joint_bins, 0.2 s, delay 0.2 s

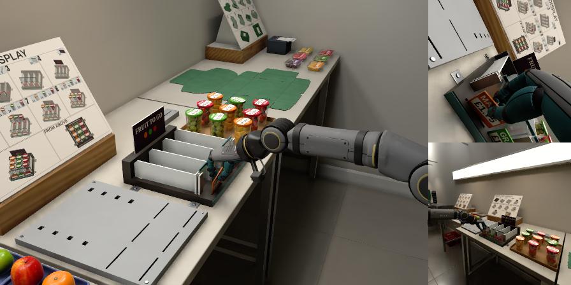R joints 8 15 -2 83 1 29 -21, 617 -94 861, 26 -26 -93, 97 11 23, 0, tips 12 33 105, 18 46 105, 4 45 106. Torso joints 259. Base. Camera 263 727 1401, 36 -82 -45, -91 -41 2

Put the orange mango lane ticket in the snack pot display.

138 130 135 126 146 131 116 0 128 128 128 128 128 128 128 128 128 128 128 128 128
